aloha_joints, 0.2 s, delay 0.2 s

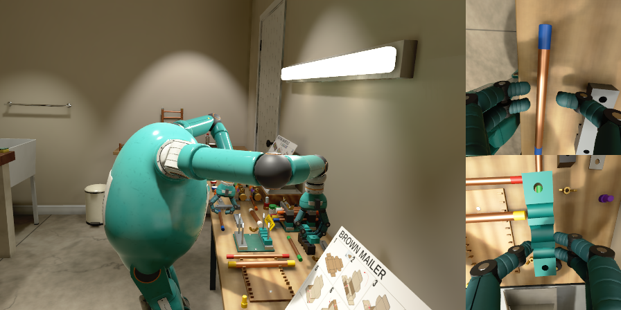R joints 79 77 -69 106 93 -83 55, 447 -304 138, 0 0 -100, 99 -15 0, 25, tips 0 -21 145, 12 21 147, -12 21 146. L joints 95 70 -113 134 -100 58 73, 266 232 24, -15 2 -99, 98 -14 -16, 30, tips 0 24 129, 12 -23 131, -12 -23 131. Torso joints 477. Base. Camera -98 -1307 607, 25 95 -19, 97 -25 3
[1.658, 1.229, -1.980, 2.332, -1.740, 1.015, 1.275, 0.24, 0.000, 0.024, 0.129, 0.012, -0.023, 0.131, -0.012, -0.023, 0.131, 1.372, 1.350, -1.208, 1.858, 1.615, -1.445, 0.967, 0.20, 0.000, -0.021, 0.145, 0.012, 0.021, 0.147, -0.012, 0.021, 0.146, 0.477, 0.000, 0.000, 0.000]

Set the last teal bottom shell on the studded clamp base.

[1.657, 1.228, -1.980, 2.331, -1.740, 1.014, 1.275, 0.24, 0.000, 0.024, 0.130, 0.012, -0.023, 0.131, -0.012, -0.023, 0.131, 1.485, 1.187, -1.219, 2.071, 1.615, -1.509, 1.357, 0.08, 0.000, -0.006, 0.140, 0.012, 0.009, 0.143, -0.012, 0.010, 0.143, 0.477, 0.000, 0.000, 0.000]
